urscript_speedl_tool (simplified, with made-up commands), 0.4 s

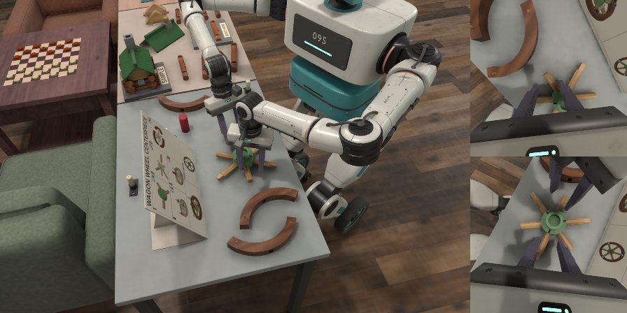R -41 853 793, 17 94 -29, -86 0 -50, 45. L 10 859 670, -1 100 -1, -97 0 24, 54. Base. Camera 910, -4 77 64, 100 5 0

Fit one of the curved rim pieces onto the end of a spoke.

right: speedl(in_tool([0.021, 0.028, -0.003, 0.16, -0.09, -0.49]), a=5)
right: rq_move(166)
left: speedl(in_tool([0.021, -0.026, -0.007, -0.01, -0.03, 0.72]), a=5)
left: rq_move(148)
set_base([0.000, 0.000, 0.000])
